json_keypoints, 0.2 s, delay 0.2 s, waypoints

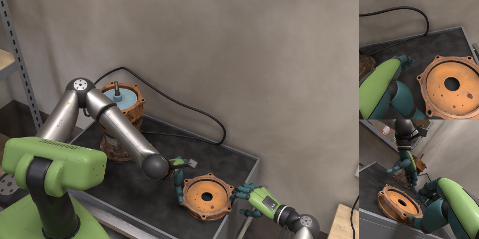R 557 -120 82, -5 70 -71, -6 71 70, 38, tips 15 20 124, 21 73 125, 4 73 125, -12 74 122, -28 76 109. L 500 60 75, 17 -27 -95, -79 -62 3, 96, tips 15 33 110, 21 -124 112, 4 -126 113, -13 -124 111, -28 -117 93. Camera -129 -533 1124, 53 53 -66, 71 -71 1
{"right": {"points": [563.5, -203.8, 167.7, 558.8, -140.2, 62.0, 555.6, -99.0, 103.0], "thumb": [14.8, 20.1, 124.4], "index": [21.0, 73.4, 125.3], "middle": [4.0, 73.2, 125.1], "ring": [-12.4, 73.8, 121.7], "little": [-27.6, 76.1, 109.4]}, "left": {"points": [479.3, 92.3, 188.9, 454.1, 24.5, 76.9, 545.3, 96.0, 73.1], "thumb": [14.7, 32.6, 110.3], "index": [21.3, -124.3, 112.1], "middle": [4.2, -125.6, 113.0], "ring": [-12.6, -123.9, 110.7], "little": [-28.4, -116.7, 92.7]}}

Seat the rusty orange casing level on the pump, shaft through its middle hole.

{"right": {"points": [562.9, -203.1, 168.0, 558.2, -139.2, 62.6, 555.0, -98.5, 102.9], "thumb": [15.2, 20.6, 124.0], "index": [21.0, 73.7, 125.4], "middle": [4.1, 73.4, 125.2], "ring": [-12.5, 74.2, 121.7], "little": [-27.6, 75.9, 109.4]}, "left": {"points": [479.6, 92.0, 153.5, 454.3, 24.2, 41.5, 545.5, 95.8, 37.7], "thumb": [14.9, 27.7, 113.5], "index": [21.2, -117.7, 117.2], "middle": [4.0, -118.3, 118.1], "ring": [-12.6, -119.1, 114.7], "little": [-28.4, -115.9, 93.8]}}
